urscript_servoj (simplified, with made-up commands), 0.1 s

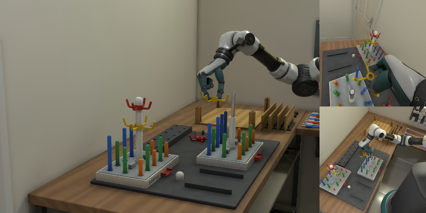R joints 21 43 109 62 -83 15, 502 -320 221, -3 34 -94, 98 18 3, 14, tips 16 25 124, 16 62 125, 7 45 63, -10 42 57, -22 42 51. Torso joints 440. Base. Camera 925 1207 541, -15 -96 -22, -99 16 0
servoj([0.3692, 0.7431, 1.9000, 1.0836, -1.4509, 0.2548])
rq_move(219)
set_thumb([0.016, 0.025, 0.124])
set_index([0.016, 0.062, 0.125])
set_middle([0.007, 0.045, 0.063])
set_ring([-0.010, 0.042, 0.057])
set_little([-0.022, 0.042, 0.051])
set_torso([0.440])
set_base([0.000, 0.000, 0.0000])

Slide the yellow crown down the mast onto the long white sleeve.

servoj([0.3406, 0.9046, 2.0206, 1.2973, -1.4361, 0.2730])
rq_move(255)
set_thumb([0.016, 0.036, 0.121])
set_index([0.017, 0.051, 0.121])
set_ring([-0.011, 0.042, 0.056])
set_little([-0.021, 0.041, 0.051])
